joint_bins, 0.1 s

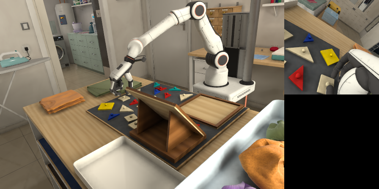R joints 21 21 96 6 33 -30, 704 -192 40, -2 1 -100, 99 -16 -2, 11, tips 24 43 155, 25 90 157, 9 62 105, -14 57 94, -30 55 85. Torso joints 372. Base. Camera 1251 775 510, -53 -75 -40, -79 61 -10

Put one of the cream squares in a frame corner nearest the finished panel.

128 128 128 129 127 128 20 128 128 128 128 128 128 128 128 128 128 128 128 128 128 128 128 128 128 128
